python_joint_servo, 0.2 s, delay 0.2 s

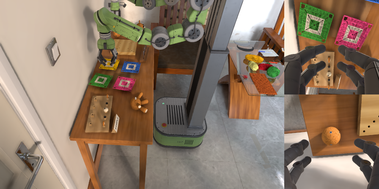R joints 23 30 27 49 129 135 20, 585 -415 926, -1 0 -100, 7 100 0, 84, tips 19 -50 147, 18 50 147, -18 50 147, -18 -50 147. L joints 4 1 60 57 103 162 105, 535 247 974, -1 7 -100, -100 -7 0, 22, tips 18 19 146, 18 -19 146, -18 -19 147, -18 19 146. Torso joints 749. Base. Camera 307 1190 1643, 2 -72 -70, -100 -5 2
right.servo_j([0.407, 0.530, 0.465, 0.860, 2.259, 2.363, 0.352])
right.gripper.move(0.084)
right.move_thumb(0.019, -0.050, 0.147)
right.move_index(0.018, 0.050, 0.147)
right.move_middle(-0.018, 0.050, 0.147)
right.move_ring(-0.018, -0.050, 0.147)
left.servo_j([0.072, 0.022, 1.044, 0.987, 1.795, 2.832, 1.837])
left.gripper.move(0.022)
left.move_thumb(0.018, 0.019, 0.146)
left.move_index(0.018, -0.019, 0.146)
left.move_middle(-0.018, -0.019, 0.147)
left.move_ring(-0.018, 0.019, 0.146)
torso.move(0.749)
base.move(0.000, 0.000, 0.000)

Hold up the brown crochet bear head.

right.servo_j([0.404, 0.565, 0.335, 0.857, 2.372, 2.182, 0.471])
right.gripper.move(0.072)
right.move_thumb(0.019, -0.045, 0.147)
right.move_index(0.018, 0.043, 0.147)
right.move_middle(-0.018, 0.043, 0.147)
right.move_ring(-0.018, -0.043, 0.147)
left.servo_j([0.072, 0.022, 1.043, 0.987, 1.795, 2.832, 1.838])
left.move_thumb(0.018, 0.019, 0.147)
left.move_index(0.018, -0.019, 0.147)
left.move_middle(-0.018, -0.020, 0.147)
left.move_ring(-0.018, 0.019, 0.147)
